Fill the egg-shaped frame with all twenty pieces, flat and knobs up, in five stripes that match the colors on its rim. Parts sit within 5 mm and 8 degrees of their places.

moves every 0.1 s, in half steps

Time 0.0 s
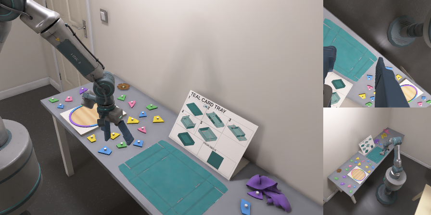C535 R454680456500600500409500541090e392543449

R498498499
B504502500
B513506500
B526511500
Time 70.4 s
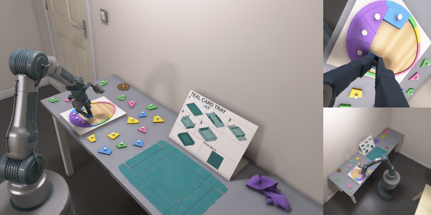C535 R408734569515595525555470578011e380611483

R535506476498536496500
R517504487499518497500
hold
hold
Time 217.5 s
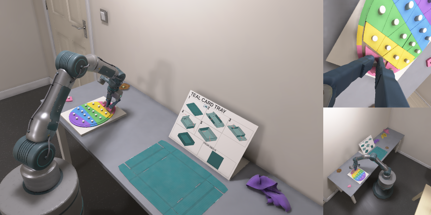C535 R430739599474595514416470546010e408627519

hold
hold
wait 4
R498506499
R499514497
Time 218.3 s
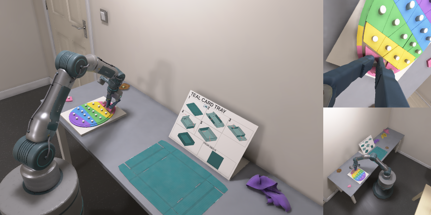C535 R429740599474596514416470545010e408628519

R501512494
R505504491
R504500489
R504500489
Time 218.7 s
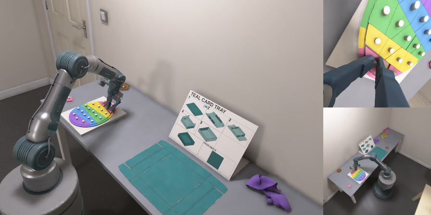C535 R430742597474595514416470545010e408628519

hold
R499500497
hold
hold
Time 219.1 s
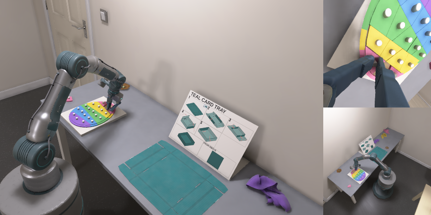C535 R430743597474596514416470545010e408628518

R499498497500500500504
hold
hold
R498498499
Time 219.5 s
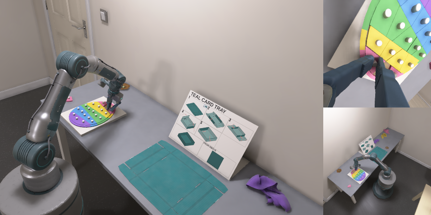C535 R431743597474596514416471546010e408628518

hold
hold
R498498499500500500510
R498498499500500500504
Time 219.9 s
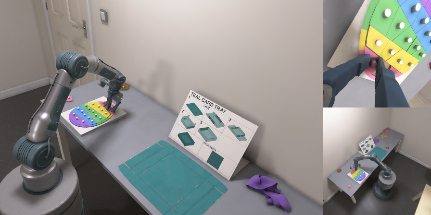C535 R430742597474596514416471546020e408628518

hold
R501500498
hold
hold
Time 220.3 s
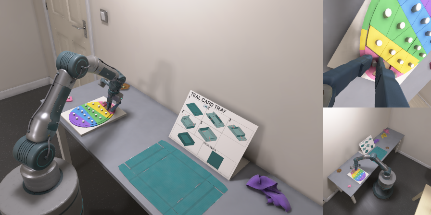C535 R431743597474596514416471546014e408628518

hold
hold
R498486499
R498474499
R497464501
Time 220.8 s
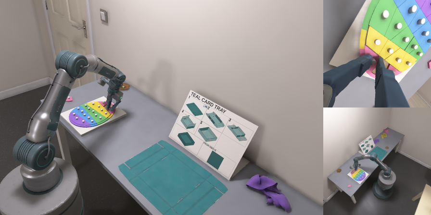C535 R430739597474596514416471546014e408627518

R492464502500502500503
R476472509500508500500
R454482520500514500500
R427490534500522500500
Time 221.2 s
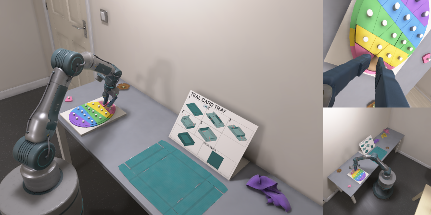C535 R424734600475596516420471552017e404624516

R405494545502530501500
R392498551502536501500
R386498554502538501500
R385496556502538501500
